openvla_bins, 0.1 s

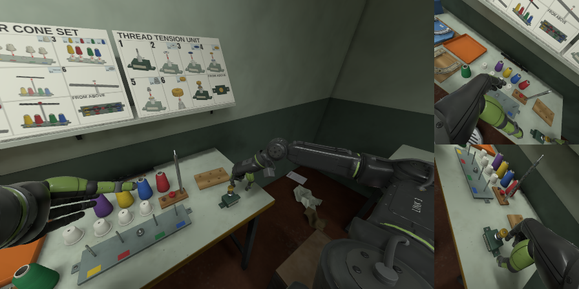R 95 172 593, -1 86 50, -94 -17 28, 23, tips 15 20 125, 14 73 126, 6 43 74, -10 40 66, -22 39 60. L -208 85 279, 43 15 89, 90 -18 -40, 96, tips 15 12 123, 21 -106 124, 4 -106 125, -13 -107 122, -28 -104 102. Base. Camera 1319, 0 -86 -51

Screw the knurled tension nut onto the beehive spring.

128 129 126 128 128 128 62 128 128 128 128 128 128 128 128 128 128 128 128 128 128 128 128 128 128 128 128 128 255 128 128 128 128 128 128 128 128 128 128 128 128 128 128 128 128 128 128
